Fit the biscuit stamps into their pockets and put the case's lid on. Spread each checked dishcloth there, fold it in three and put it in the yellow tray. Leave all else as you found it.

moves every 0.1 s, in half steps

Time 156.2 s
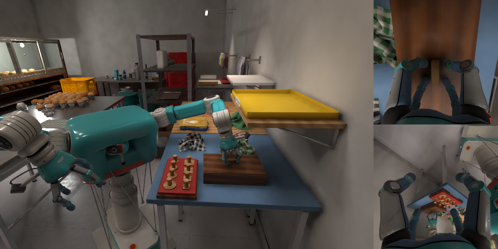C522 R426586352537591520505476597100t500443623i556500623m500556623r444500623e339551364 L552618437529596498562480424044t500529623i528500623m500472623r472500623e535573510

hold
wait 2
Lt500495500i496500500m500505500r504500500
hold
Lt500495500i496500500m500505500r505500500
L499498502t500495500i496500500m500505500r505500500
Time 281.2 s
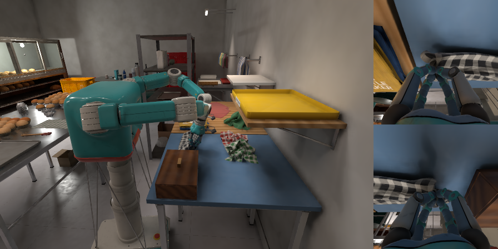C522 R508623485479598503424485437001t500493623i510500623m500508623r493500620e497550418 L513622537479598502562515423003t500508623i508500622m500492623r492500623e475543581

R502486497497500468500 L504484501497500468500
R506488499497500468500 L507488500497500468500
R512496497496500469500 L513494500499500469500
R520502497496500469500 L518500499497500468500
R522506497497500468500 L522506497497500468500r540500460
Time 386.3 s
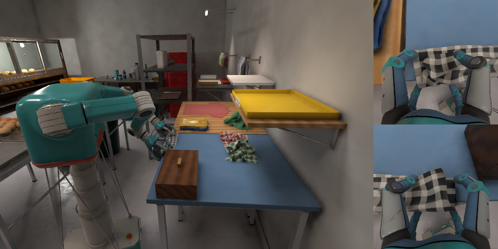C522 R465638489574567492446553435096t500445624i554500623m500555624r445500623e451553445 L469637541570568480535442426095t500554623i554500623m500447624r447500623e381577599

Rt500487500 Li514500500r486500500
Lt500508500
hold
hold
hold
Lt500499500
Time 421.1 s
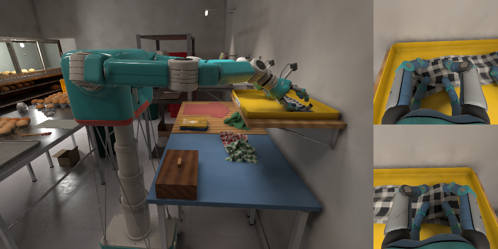C522 R607547424584554491455560433040t500473623i527500623m500527623r473500623e497516397 L607546468584550479521434428039t500527623i526500623m500474623r473500623e508521527

R497498500
R497500500 Lm500495502
R501500498 L502498501
R505500496 L504498501
R506500495 L508498503m500497500
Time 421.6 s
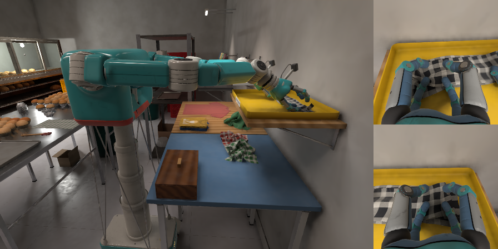C522 R608548423584554491455560433040t500473623i527500623m500526623r473500623e497516398 L608546468584550479521434428042t500527623i526500623m500472624r473500623e508521526

R508500493 L510498503
R509500492m500500501 L512498504m500498500
R510500490r501500501 L512498504
R512500491m500501501 L512498504
R512498491 L510498503
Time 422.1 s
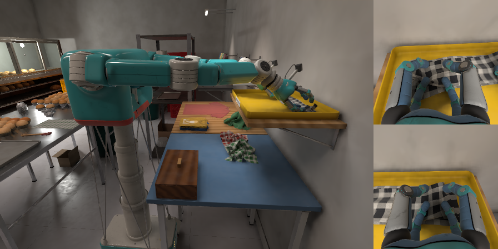C522 R611548421584554492455560433039t500473623i527500623m500526623r473500624e498516402 L611546469584550479521434428041t500527623i526500623m500473623r473500623e506520521

R509498492 L512498504
R509500492m500502500 L510498503m500498500
R508500493 L508500503
R504498495r500500499 L505500504
R502498497 Lm500497501
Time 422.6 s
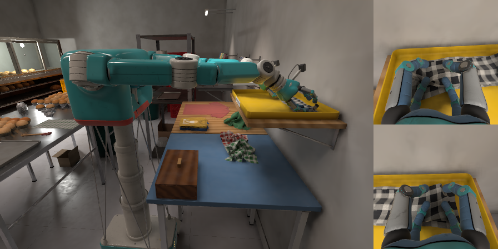C522 R613548420584554491455560433039t500473623i527500623m500526623r474500623e498516408 L613546469584550479521434428040t500527623i526500623m500474623r473500623e504517513

Rm500502500
Rr499500500
R498498499501500498500m500503501
hold
Lm500496502
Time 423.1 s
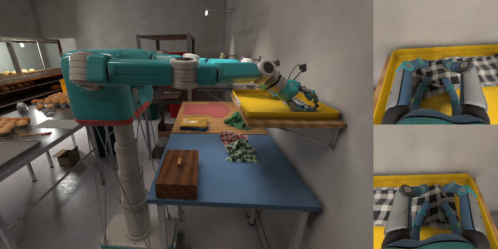C522 R613548419584553492455560434039t500473623i527500623m500526623r474500623e498516408 L614546469584550479521434428040t500527623i526500623m500474623r473500623e504517513

hold
R499496502r499500500 L499494502
R497484500 L497482500m500495501
R492470501m500503500 L494470501
R476462502499500502500m500501500 L482464504500500503500m500498500
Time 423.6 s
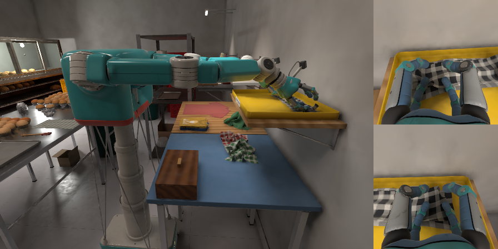C522 R612544420584554491455560434042t500473623i527500623m500528624r473500623e498515405 L613543470584550480522434428043t500527623i526500623m500470624r473500623e505517517

R460462503500500503500m500499500 L467464507m500502499
R450466503500500503500 L456466512501500506500m500503499
R444470505501500506500r501500500 L451470515501500506500
R439470504501498506500 L449472514501500506500
R439470504501498506500 L449474514501500508500
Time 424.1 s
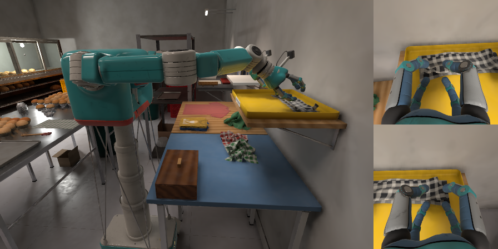C522 R598536420582557492453558434041t500473623i527500623m500527624r473500623e495510385 L601535473581555481525436427041t500527623i526500623m500473623r473500623e510516536

R438472506501500506500 L448474513501502508500
R441470508499500504500 L449474514502502507500
R442470507499500504500 L451474515502500507500
R442472504501500506500 L452472514500500507500
R452478501501500506500 L460476510501500506500
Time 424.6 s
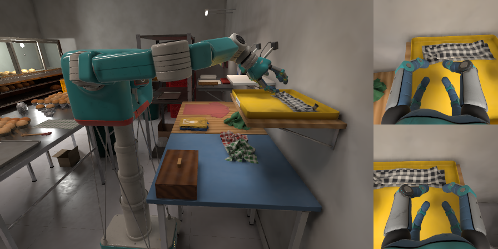C522 R583529422579560492450556434041t500473623i527500623m500527624r474500623e491504374 L588529477578560481529439426041t500527623i526500623m500473623r473500623e510513547

R466482502 L471484508502500504500
R480490503 L484490505
hold
hold
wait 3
R498496503
